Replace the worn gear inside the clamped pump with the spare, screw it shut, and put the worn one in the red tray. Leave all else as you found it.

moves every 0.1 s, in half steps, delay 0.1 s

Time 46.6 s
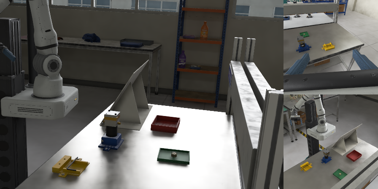C514 R367551570575536444444489418110e374470654

hold
B505500495
B516500484
B527499469
R506500499 B533499459
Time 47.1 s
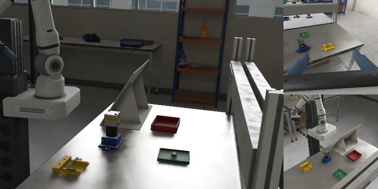C514 R369551569574536443442489419110e377470653

B532500456
B523501461
hold
hold
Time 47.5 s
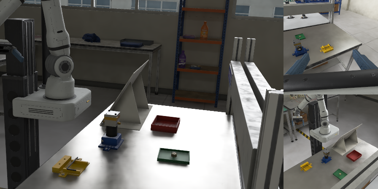C514 R375551568569536438437489423110e388470651

hold
R504500498
hold
hold
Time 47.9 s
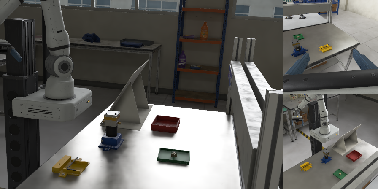C514 R373551569568536437436489424110e388470651

hold
hold
R512488501513498506460 B500500500
R525476503524496512460
